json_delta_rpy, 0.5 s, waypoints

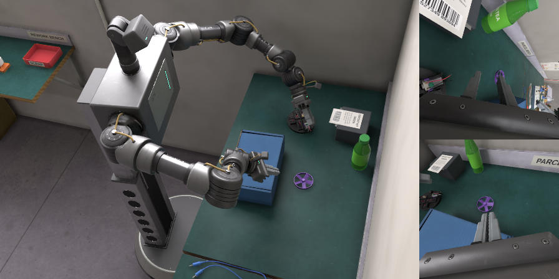R 545 -59 174, 66 32 -68, 43 -90 0, 3. L 657 247 128, 44 -66 -61, -15 -72 67, 35. Base. Camera 696 -1057 1664, -23 59 -78, 97 21 -13

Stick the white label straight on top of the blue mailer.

{"right": {"position": {"x": -27.0, "y": 15.5, "z": -3.2}, "rotation": {"roll": 3.0, "pitch": -5.1, "yaw": 28.0}, "grip": 0.06}, "left": {"position": {"x": 29.8, "y": 52.1, "z": -12.0}, "rotation": {"roll": -19.8, "pitch": 9.3, "yaw": 25.8}}, "base": {"forward": 0.1, "left": 0.0, "turn_left": 0.0}}
